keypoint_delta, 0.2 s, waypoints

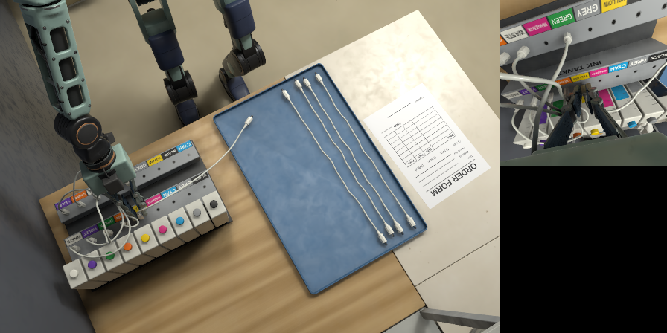R -265 1049 180, 21 89 -41, 89 0 45, 12. Base. Camera 1160, 0 96 26, 100 0 0

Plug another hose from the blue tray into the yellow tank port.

R500511502510500505490500495 B500500500
